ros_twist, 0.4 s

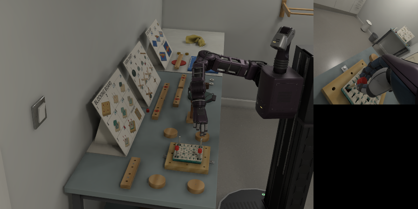R 441 165 120, 0 0 -100, 0 100 0, 12, tips 13 26 104, 20 51 105, 6 51 105, -8 36 48, -19 35 43. Base. Camera 810 1619 991, -10 -89 -44, -100 10 3

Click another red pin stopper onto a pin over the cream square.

twist: {linear: {x: -0.001, y: 0.000, z: -0.045}, angular: {x: 0.00, y: 0.00, z: 0.00}}
gripper: {position: 0.000}
thumb: {thumb_x: 0.000, thumb_y: 0.000, thumb_z: 0.000}
index: {index_x: 0.000, index_y: 0.000, index_z: 0.000}
middle: {middle_x: 0.000, middle_y: 0.000, middle_z: 0.000}
ring: {ring_x: 0.000, ring_y: 0.000, ring_z: 0.000}
little: {little_x: 0.000, little_y: 0.000, little_z: 0.000}
cmd_vel: {linear: {x: 0.000, y: 0.000}, angular: {z: 0.000}}
